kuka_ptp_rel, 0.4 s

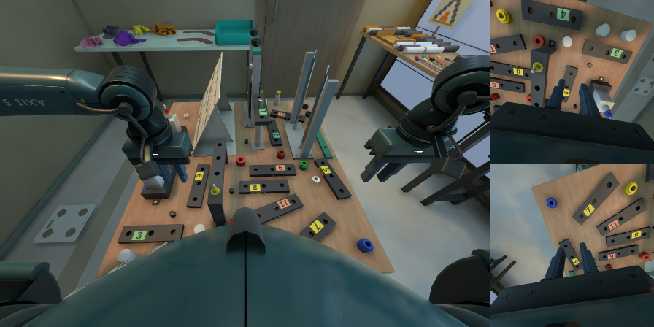R joints 129 74 -124 130 -80 86 -128, 335 -297 230, 1 0 -100, -1 100 0, 28. L joints 108 49 -105 129 -82 82 -101, 343 168 214, 1 1 -100, -3 100 1, 28. Torso joints 384. Base. Head 0 50. Camera 106 0 547, 64 0 -77, 0 -100 0

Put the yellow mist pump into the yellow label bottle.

R: PTP_REL {A1 0.02, A2 -0.02, A3 0.01, A4 0.05, A5 0.01, A6 0.01, A7 0.07}
L: PTP_REL {A1 -2.83, A2 -14.08, A3 1.70, A4 -5.36, A5 -0.43, A6 -2.15, A7 8.99}
